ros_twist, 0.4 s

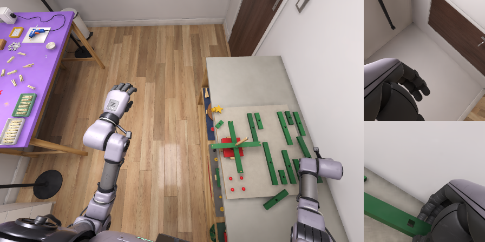R 453 -657 69, 13 4 -99, 28 -96 0, 20, tips 15 29 124, 22 64 125, 5 65 124, -12 42 57, -28 39 51. L 478 295 345, 69 8 -72, -73 12 -67, 42, tips 15 -18 124, 23 -76 125, 5 -75 125, -13 -76 122, -34 -76 109. Base. Head 13 69. Camera 214 13 882, 35 8 -93, 23 -97 0

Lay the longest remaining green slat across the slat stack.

right_twist: {linear: {x: -0.061, y: 0.086, z: 0.063}, angular: {x: 0.00, y: 0.00, z: 0.00}}
right_gripper: {position: 0.006}
right_thumb: {thumb_x: 0.000, thumb_y: 0.000, thumb_z: 0.000}
right_index: {index_x: 0.000, index_y: 0.000, index_z: 0.000}
right_middle: {middle_x: 0.000, middle_y: 0.000, middle_z: 0.000}
right_ring: {ring_x: 0.000, ring_y: 0.000, ring_z: 0.000}
right_little: {little_x: 0.000, little_y: 0.000, little_z: 0.000}
left_twist: {linear: {x: 0.000, y: 0.000, z: 0.000}, angular: {x: 0.00, y: 0.00, z: 0.00}}
left_gripper: {position: 0.042}
left_thumb: {thumb_x: 0.000, thumb_y: 0.000, thumb_z: 0.000}
left_index: {index_x: 0.000, index_y: 0.000, index_z: 0.000}
left_middle: {middle_x: 0.000, middle_y: 0.000, middle_z: 0.000}
left_ring: {ring_x: 0.000, ring_y: 0.000, ring_z: 0.000}
left_little: {little_x: 0.000, little_y: 0.000, little_z: 0.000}
cmd_vel: {linear: {x: 0.000, y: 0.000}, angular: {z: 0.000}}
head: {pan: 0.00, tilt: 0.00}
